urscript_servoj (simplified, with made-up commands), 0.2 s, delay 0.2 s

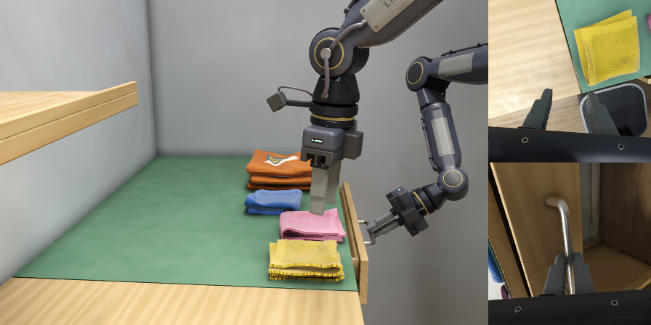R joints 58 85 5 114 -42 -67 50, 393 -260 704, 84 11 -53, -53 -1 -85, 10. L joints 8 42 11 93 -36 46 4, 527 210 937, 8 -3 -100, -35 -94 0, 43. Torso joints 583. Base. Camera 545 964 1192, 13 -96 -25, -99 -13 -2
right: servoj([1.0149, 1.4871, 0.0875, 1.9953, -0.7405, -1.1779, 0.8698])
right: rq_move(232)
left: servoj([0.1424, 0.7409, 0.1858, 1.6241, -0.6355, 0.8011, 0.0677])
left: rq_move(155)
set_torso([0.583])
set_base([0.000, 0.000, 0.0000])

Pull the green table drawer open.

right: servoj([1.0670, 1.5014, 0.0394, 2.0406, -0.7998, -1.2355, 0.8512])
right: rq_move(244)
left: servoj([0.1426, 0.7406, 0.1856, 1.6251, -0.6359, 0.8000, 0.0680])
set_base([0.000, 0.000, -0.0001])
